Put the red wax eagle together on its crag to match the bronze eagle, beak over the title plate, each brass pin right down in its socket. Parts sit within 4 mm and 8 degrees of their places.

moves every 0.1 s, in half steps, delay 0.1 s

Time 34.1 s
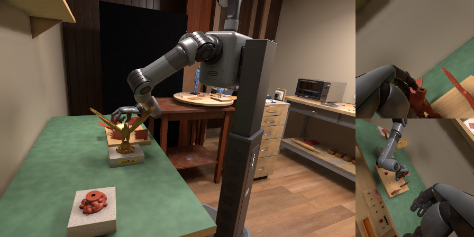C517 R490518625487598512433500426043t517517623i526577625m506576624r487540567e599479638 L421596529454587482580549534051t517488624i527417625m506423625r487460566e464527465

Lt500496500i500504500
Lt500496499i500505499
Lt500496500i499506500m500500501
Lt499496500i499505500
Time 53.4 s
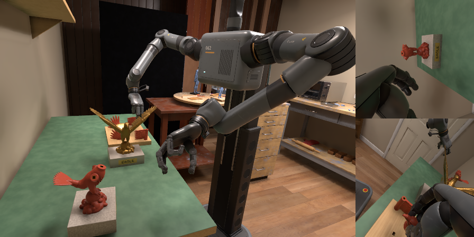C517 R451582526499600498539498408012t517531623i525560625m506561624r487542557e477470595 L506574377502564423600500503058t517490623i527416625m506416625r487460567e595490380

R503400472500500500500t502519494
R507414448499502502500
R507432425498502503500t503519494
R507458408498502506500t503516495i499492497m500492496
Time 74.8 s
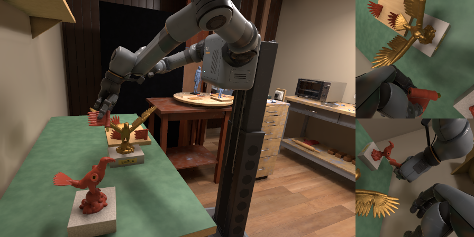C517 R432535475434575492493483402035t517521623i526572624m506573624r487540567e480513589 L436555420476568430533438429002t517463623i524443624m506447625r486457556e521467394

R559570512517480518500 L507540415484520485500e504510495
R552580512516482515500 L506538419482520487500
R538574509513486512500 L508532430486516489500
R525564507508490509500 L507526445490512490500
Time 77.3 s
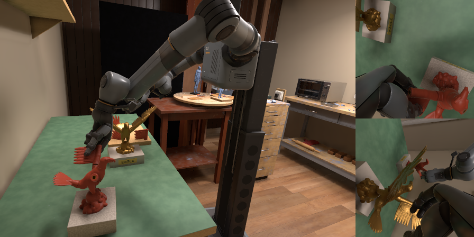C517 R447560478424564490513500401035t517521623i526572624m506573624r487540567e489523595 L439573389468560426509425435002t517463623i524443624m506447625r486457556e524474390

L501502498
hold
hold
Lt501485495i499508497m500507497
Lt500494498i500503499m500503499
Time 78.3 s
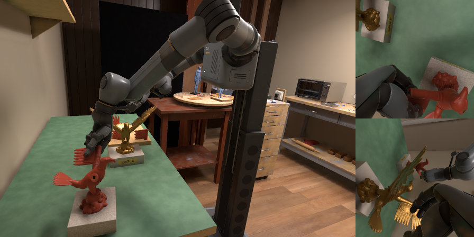C517 R447560478424564490513500401035t517521623i526572624m506573624r487540567e489523595 L439573389468560426509425435006t516465623i525442624m506445625r486457556e524475390

hold
Lt501500500i500499500m500495500r500501503
Lm500496499r500501505
Lr500501505
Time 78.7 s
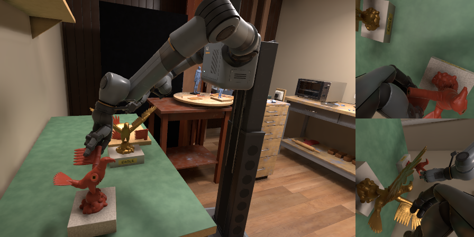C517 R447560478424564490513500401035t517521623i526572624m506573624r487540567e489523595 L439574389468560426509425435012t517468623i525439624m506440625r487458558e524475390

Lt500501500r500501505
Lt500501500r500501505
Lr500501504
Lr500501503
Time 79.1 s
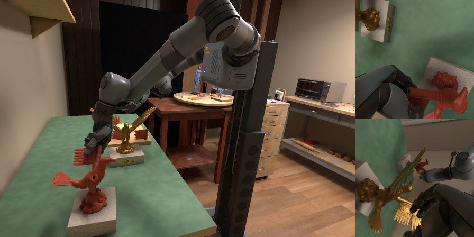C517 R447560478424564490513500401035t517521623i526572624m506573624r487540567e489523595 L439574389468560426509425435013t517468623i525439624m506438624r487459565e524475390

Lt500503500i500497500m500497500
R503494510500498497500 L502496504t500508500i501491500m500492500
R507486520500496493500 L506492509t500510500i501489500m500490500
R512482534504492488500 L508486516t500508500
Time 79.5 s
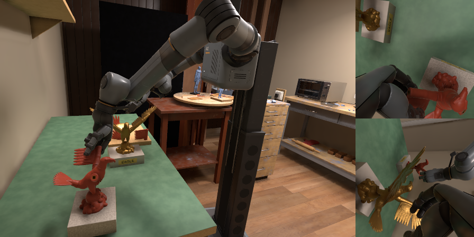C517 R447559479425565489514500401035t517521623i526572624m506573624r487540567e489522596 L440573389468560427509425435023t517473623i525433624m506433624r487460567e524474390

R517482548505488484500 L510480523
R521490559506486479500 L512476527
R524504568505484476500 L514474531e508480499
R524524571505482474500 L515472534e503478502
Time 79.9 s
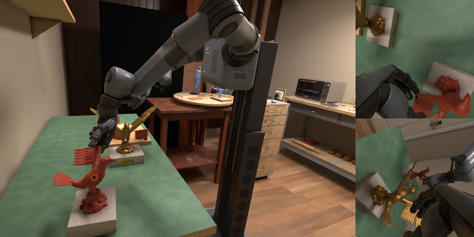C517 R452557490435575485523501403035t517521623i526572624m506573624r487540567e490509606 L442569394468560427509425435035t517479623i526428624m506428624r487460567e526472389

R525542569508482473500 L513470532
R520562560507486478500 L511470528
R513576545503490482500 L509468522
R510586533502492487500 L504464511
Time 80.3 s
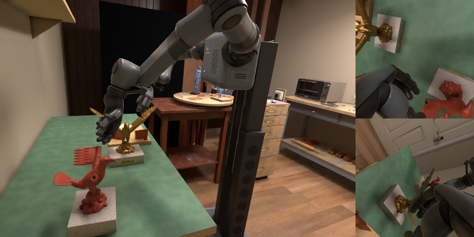C517 R457568504451585482535500406035t517521623i526572624m506573624r487540567e494494614 L445562401468560426509425435035t517479623i526427624m506428624r487460567e528468389

R507586523504494491500 L502462504
R507578518503496492500 L500462503
R506564515502496494500 L500468500
R506546512 L500476500
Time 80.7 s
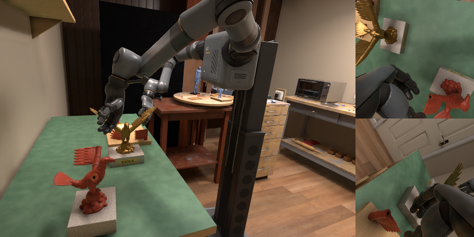C517 R459586509458589481539499408035t517521623i526572624m506573624r487540567e493498613 L445554402468560427509425435035t517479623i526427624m506428624r487460567e531465389

R504528505501498498500 L500484500
R500514503
L500498500
hold
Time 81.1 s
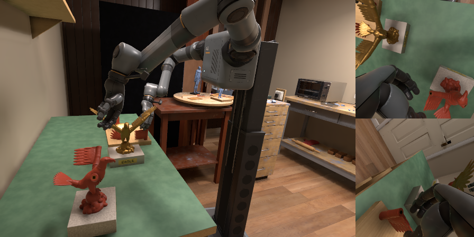C517 R459592510459589481540500409035t517521623i526572624m506573624r487540567e492500611 L445551402468560426509425435035t517479623i526427624m506428624r487460567e532463388

hold
R503510500t500501500i500498500m500498500
R501522498499502502500t500504500i500496500m500496500
R498534499i500496500m500496500
R500538500499500502500i500496500m500496500
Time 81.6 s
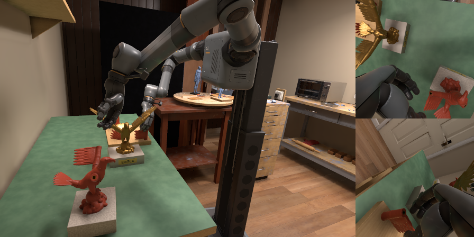C517 R460594510459589481540499408032t517522623i526570624m506571624r487540567e493503611 L445551402468560426509425435035t517479623i526427624m506428624r487460567e532463388

R500532500t500503500i500496500m500496500
R500524500i500496500m500496500
Rt500503500i500496500m500496500
Rt500503500i500496500m500496500
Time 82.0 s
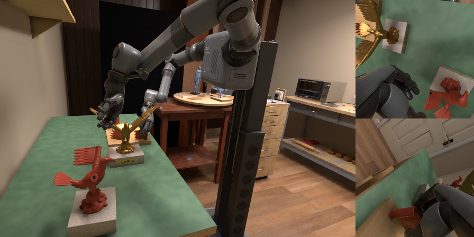C517 R459601509458589481540499408023t517526623i525565625m506566624r487540567e493508610 L445551402468560426509425435035t517479623i526427624m506428624r487460567e532463388

R500500500i500496500m500496500
Rt500503500i500495500m500495500
Rt500503500i500495500m500495500
Rt500503500i500495500m500495500
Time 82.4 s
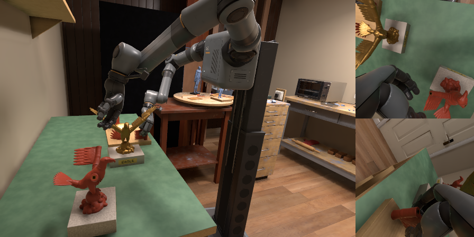C517 R459602510458589481540499408015t517529623i525560625m506561624r487540567e493508610 L445551402468560426509425435035t517479623i526427624m506428624r487460567e532463388

Rt500503500m500495500
Rt500503500i500500499m500495500
Rt500503500i500501499m500495500
Rt500504501i500501500m500500499
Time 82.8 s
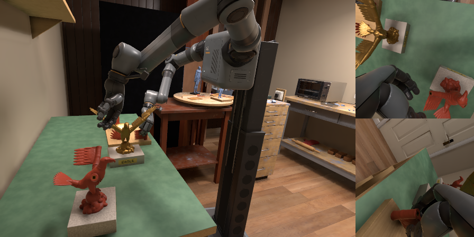C517 R460601509458589481540499408007t517533623i524558625m506555625r487540567e493508610 L445551402468560426509425435035t517479623i526427624m506428624r487460567e532463388

Rt500502500i500499500m500498499
Rt501509497i500494499m500494497r500500498
Rt502516493i499491496m500489495r500500497
Rt502518492i499490496m500489494
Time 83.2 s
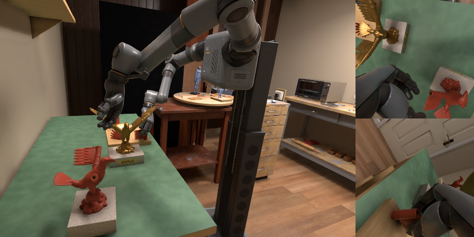C517 R459601509458589481540499408005t517535624i524558625m506555625r487540566e493508610 L445551402468560426509425435035t517479623i526427624m506428624r487460567e532463388

R500498500t502519493i499490496m500489494r500500497
R500486503m500489495r500500497
R500472503r500500497
R497460500t502518493r500500497
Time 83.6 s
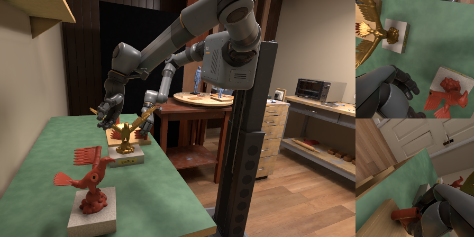C517 R460601510458589481540499408002t517536623i524557624m506553624r487541562e493508610 L445551402468560426509425435035t517479623i526427624m506428624r487460567e532463388

R499454502
R492448511503504500500r500501497
R486444522507510498500
R480434533508514496500
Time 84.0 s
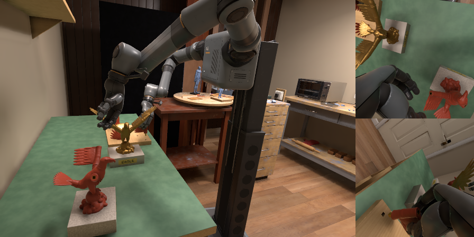C517 R458591511458589482539500408002t517536623i524557624m506553625r487541559e493500612 L445551402468560426509425435035t517479623i526427624m506428624r487460567e532463388

R475424543511516496500r500501499e511426518
R474420548514518498500e518420519
R474418548514520498500
R471416548514520495500
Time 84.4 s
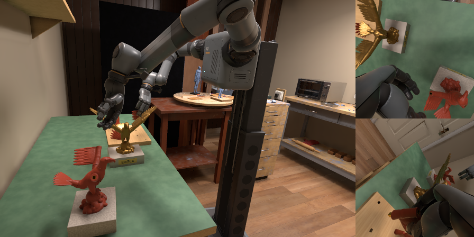C517 R453575520458591495528507404002t517536623i524557624m506553625r487542557e496485617 L445551402468560426509425435035t517479623i526427624m506428624r487460567e532463388

R471416548514518495500
R471416548515518496500
R471418548515520496500
R470416550515520496500
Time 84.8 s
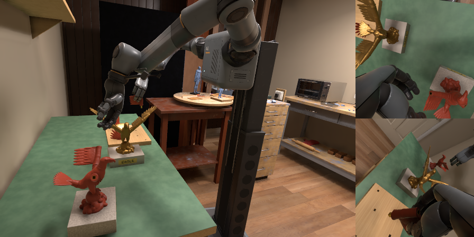C517 R447557532461591510514517402002t517536623i524557624m506553625r486542557e503472620 L445551402468560426509425435035t517479623i526427624m506428624r487460567e532463388

R471416551515518496500
R470416550515520496500
R470418550514520495500
R470418550514518495500
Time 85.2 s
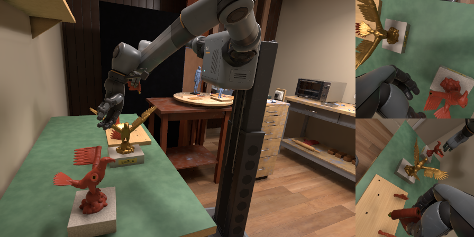C517 R441538543465590526500527404002t517536623i524557624m506553625r486542557e510465622 L445551402468560426509425435035t517479623i526427624m506428624r487460567e532463388

R469420547514518498500
R473428542514518498500
R478442536511514498500
R485458524507510498500
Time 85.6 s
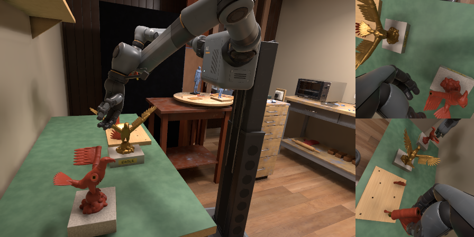C517 R435521554472588539487537408002t517536623i524557624m506553625r486542557e511462621 L445551402468560426509425435035t517479623i526427624m506428624r487460567e532463388

R491472516504506498500
R494486508503502500500
hold
R500500500
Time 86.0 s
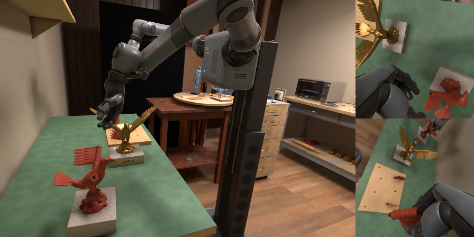C517 R432515558475587543484540410002t517536623i524557624m506553625r486542557e511461621 L445551402468560426509425435035t517479623i526427624m506428624r487460567e532463388

hold
hold
B500500504
B500500512
B500500521
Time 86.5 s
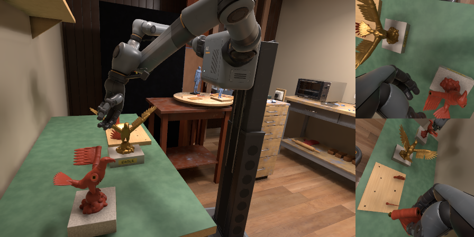C517 R432515558474586543484540410002t517536623i524557624m506553625r486542557e511461621 L446551402468560426510425435035t517479623i526427624m506428624r487460567e532463388

L502500497 B500500530
R501498496 B500500537
R501498496 B500500544
L502500497 B500500550
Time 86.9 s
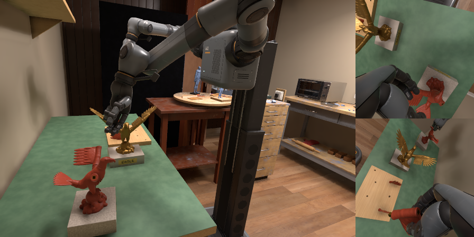C517 R428515544470587540493540409002t517536623i524557624m506553625r486542557e501461615 L457551390476560423516425436035t517479623i526427624m506428624r487460567e542463385

B500500557
R501500498 B500500562
B500500567
B500500572
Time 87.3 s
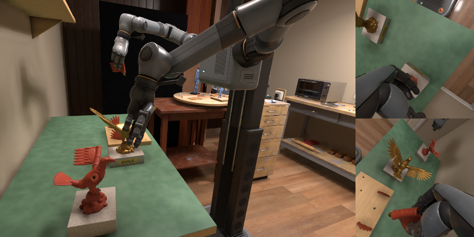C517 R424515517463587534509540409002t517536623i524557624m506553625r486542557e484461601 L480551371489560420527425440035t517479623i526427624m506428624r487460567e564463382

R501498498 B500500576
R501498498 L503500500 B500500579
L503500500 B500500580
Rt501518493i499491497r500501499 B500500582
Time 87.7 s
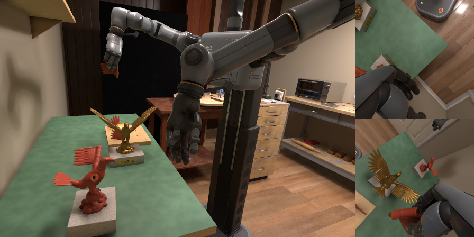C517 R426515482457587525530540413002t517536623i524557624m506553625r486542557e466461579 L515551353508560420540425448035t517479623i526427624m506428624r487460567e593463383

B500500582
B500500582
B500500580
B500500578
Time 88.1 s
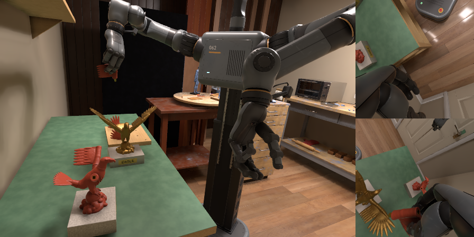C517 R438515447452586513551540424002t517536623i524557624m506553625r486543556e452461550 L556551344528560425552425459035t517479623i526427624m506428624r487460567e624463392

B500500575
B500500571
B500500566
B500500561
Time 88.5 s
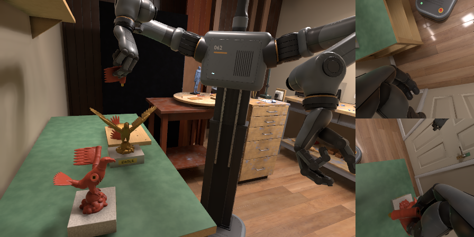C517 R455515418450586502566540437002t517536623i524557624m506553625r486543556e446461521 L593551344544560433560425472035t517479623i526427624m506428624r487460567e649463407

B500500555
R499500502 L497500500 B500500548
B500500541
B500500534
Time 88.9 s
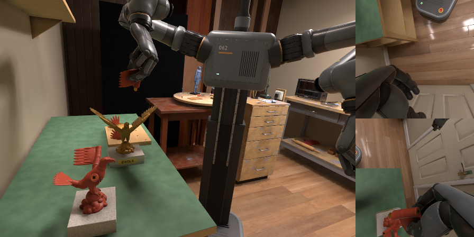C517 R472515400450586494576540449002t517536623i524557624m506553625r486543556e445461499 L620551349554560441563425482035t517479623i526427624m506428624r487460567e666463422

R498500503 L497498500 B500500526
B500500517
R496500502 L497498500 B500500509
hold
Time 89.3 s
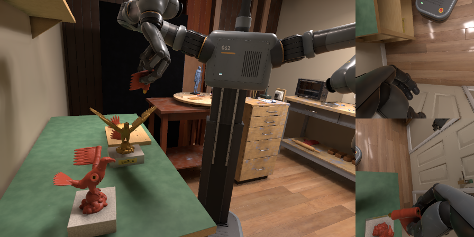C517 R480515394451586491579540454002t517536623i524557624m506553625r486543556e447461489 L631551353558560445564425487035t517479623i526427624m506428624r487460567e673463430

hold
hold
hold
hold
R496508492502502501500 L489504502499500504500
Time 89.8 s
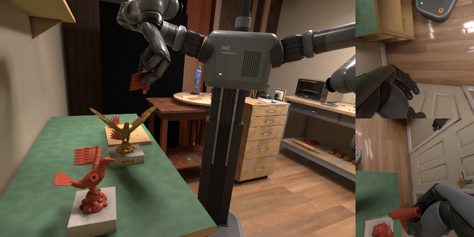C517 R479515393451586490579540454002t517536623i524557624m506553625r486543556e447461488 L631551353559560445564425487035t517479623i526427624m506428624r487460567e673463430

R489520482504506505500 L472508504497500510500
R481534468507510508500 L452514507494502515500
R474544458507514510500 L437518507491502521500
R468556446510518513500 L423524509491502528500
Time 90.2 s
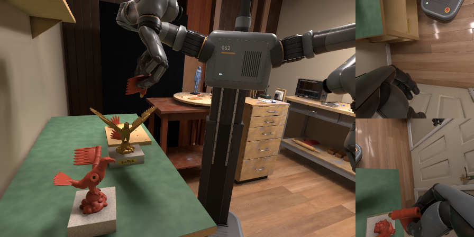C517 R477519390448585495576544452002t517536623i524557624m506553625r486543556e447463483 L625553354554562443569429489035t517479623i526427624m506428624r487460567e673464429

R464562438512522514500 L413528512489502532500
R464568435511522516500 L410528512487500533500
R462568434511522518500 L406530514489502534500
R461568435512522517500e540532415 L406530514487502533500e491548483
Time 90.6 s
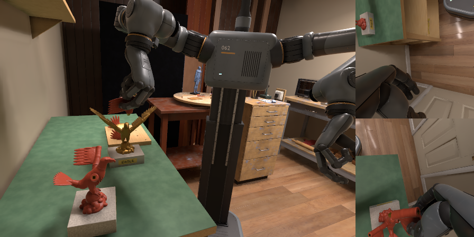C517 R469532377440579511563555446002t517536623i524557624m506553625r486543556e450469466 L606559357539568438584446493035t517479623i526427624m506428624r487460567e672471427

R461568435511522516500 L406530514487502533500
R461566433509520517500 L406530514489504534500
R461566435509520517500 L410530512487504533500
R467560445509518514500 L419528511487502530500
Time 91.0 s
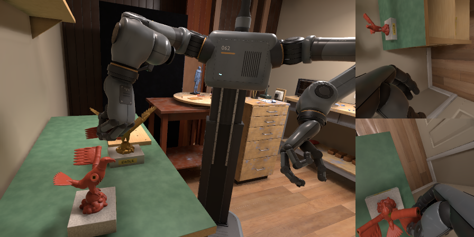C517 R460547364434569530546568442002t517536623i524557624m506553625r486543556e461478447 L584565360521570432595468495035t517479623i526427624m506428624r487460567e669484423

R471552453508514513500 L429524511488502529500
R477550465504512511500 L432522511489502527500
R481554478502508507500 L434522510492502524500
R486554492502504504500 L446518509493502520500
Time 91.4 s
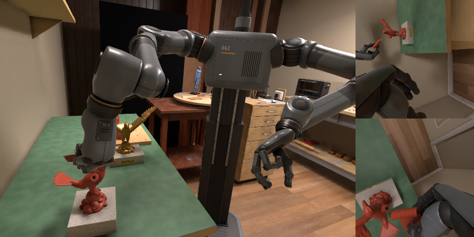C517 R454559354433561543532575443002t517536623i524557624m506553625r486543556e479490432 L567571362505568427599488496035t517479623i526427624m506428624r487460567e666503424

R492540501 L461514505494500515500
R496522502 L476508505496500509500
R499510502499500502500 L489502504
R500502500
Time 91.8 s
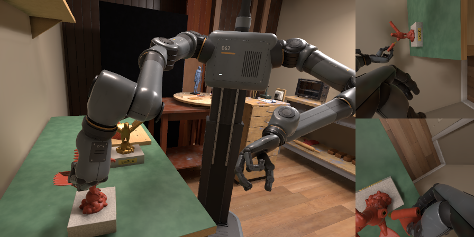C517 R452568353433559545529577443002t517536623i524557624m506553625r486543556e488498428 L557574363497565424600500496035t517479623i526427624m506428624r487460567e663515426

hold
hold
hold
hold
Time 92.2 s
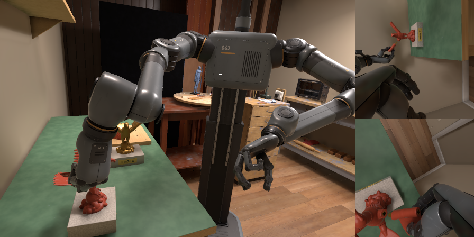C517 R452569353433559545529577443002t517536623i524557624m506553625r486543556e489498428 L557574363497565424600500496035t517479623i526427624m506428624r487460567e662516426

R499502504
R500506507
R500508507
R501508508 L500500500
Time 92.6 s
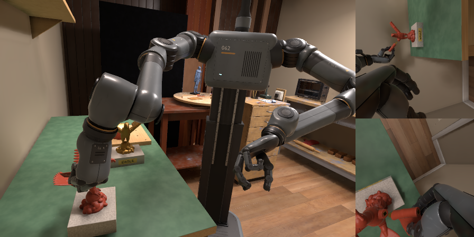C517 R451569354433559545529577443002t517536623i524557624m506553625r486543556e487498429 L557574363497565424600500496035t517479623i526427624m506428624r487460567e662516426

R498508509
R498508509
R498508509501500498500
R498506509
